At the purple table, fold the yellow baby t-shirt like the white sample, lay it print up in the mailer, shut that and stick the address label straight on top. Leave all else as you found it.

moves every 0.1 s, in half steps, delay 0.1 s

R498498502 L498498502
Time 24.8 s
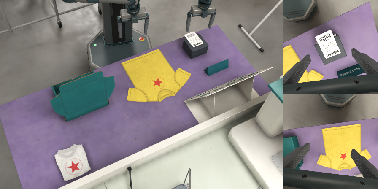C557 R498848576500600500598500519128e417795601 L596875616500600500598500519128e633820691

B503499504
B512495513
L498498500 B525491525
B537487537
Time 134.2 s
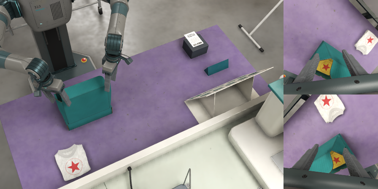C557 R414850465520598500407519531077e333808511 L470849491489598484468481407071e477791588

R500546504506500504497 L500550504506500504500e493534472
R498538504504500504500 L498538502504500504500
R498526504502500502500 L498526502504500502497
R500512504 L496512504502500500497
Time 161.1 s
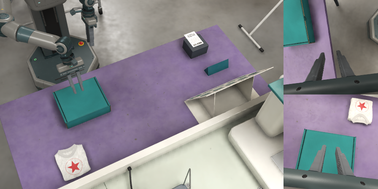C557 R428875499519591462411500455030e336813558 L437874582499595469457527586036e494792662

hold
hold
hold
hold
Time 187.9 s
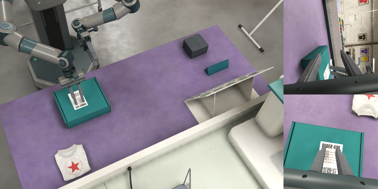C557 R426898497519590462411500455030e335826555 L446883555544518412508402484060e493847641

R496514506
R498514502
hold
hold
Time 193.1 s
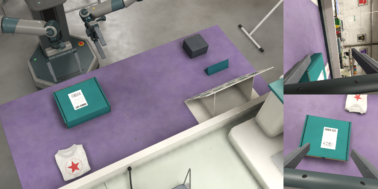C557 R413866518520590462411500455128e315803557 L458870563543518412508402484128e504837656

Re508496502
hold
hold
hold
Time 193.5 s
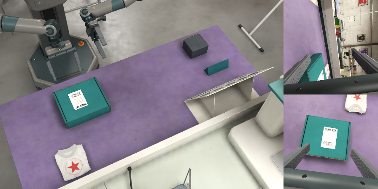C557 R412866519519591462411500455128e315802557 L458869564543518412508402484128e504837657

hold
hold
R498500500
hold
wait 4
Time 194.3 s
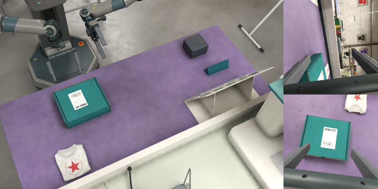C557 R412866518519591462411500455128e315802557 L458869564543518412508402484128e504837657

hold
hold
hold
hold
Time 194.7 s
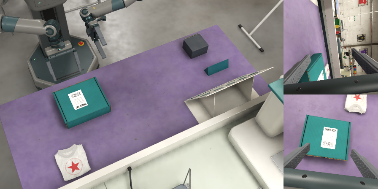C557 R412866518519591462411500455128e315802557 L458869564543518412508402484128e504837657

hold
hold
hold
hold
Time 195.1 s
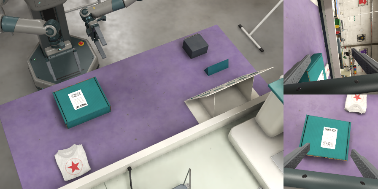C557 R412866518519591462411500455128e315802557 L458869564543518412508402484128e504837657

done
